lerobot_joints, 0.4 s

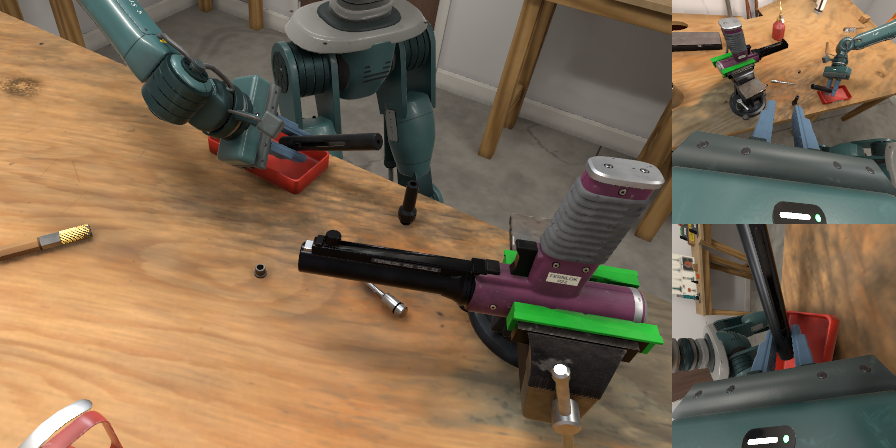R joints 44 91 -74 107 -41 61 -50, 309 -317 46, -4 76 -65, 60 -50 -63, 21. L joints 75 21 -45 80 -80 77 -35, 538 -12 320, 5 -84 -54, -100 -5 -1, 24. Torso joints 461. Base. Camera 869 -603 514, -60 39 -70, 49 87 6
{"right_j1.pos": 43.7, "right_j2.pos": 90.9, "right_j3.pos": -74.1, "right_j4.pos": 106.8, "right_j5.pos": -41.3, "right_j6.pos": 60.7, "right_j7.pos": -49.5, "right_grip.pos": 19, "left_j1.pos": 74.5, "left_j2.pos": 21.5, "left_j3.pos": -45.2, "left_j4.pos": 80.2, "left_j5.pos": -79.9, "left_j6.pos": 77.4, "left_j7.pos": -34.9, "left_grip.pos": 22, "t1.pos": 461.4, "forward.pos": 0.0, "left.pos": 0.0, "turn_left.pos": 0.0}

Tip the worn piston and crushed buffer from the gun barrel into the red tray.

{"right_j1.pos": 44.1, "right_j2.pos": 96.3, "right_j3.pos": -76.9, "right_j4.pos": 109.2, "right_j5.pos": -31.9, "right_j6.pos": 57.8, "right_j7.pos": -63.8, "right_grip.pos": 0, "left_j1.pos": 74.9, "left_j2.pos": 21.4, "left_j3.pos": -45.1, "left_j4.pos": 80.1, "left_j5.pos": -79.9, "left_j6.pos": 77.6, "left_j7.pos": -34.7, "left_grip.pos": 22, "t1.pos": 458.6, "forward.pos": 0.0, "left.pos": 0.0, "turn_left.pos": 0.0}
